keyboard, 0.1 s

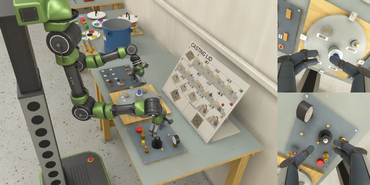R 108 1058 1057, 0 100 0, -55 0 -84, 50, tips 0 -34 145, 12 33 147, -12 33 147. L -2 1033 1461, -4 100 5, 63 6 -77, 26, tips 0 22 130, 12 -21 131, -12 -21 131. Base. Camera 1987, 0 60 80, 100 -1 0

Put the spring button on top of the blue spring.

R> f1 L> a5 f3 w23 q2
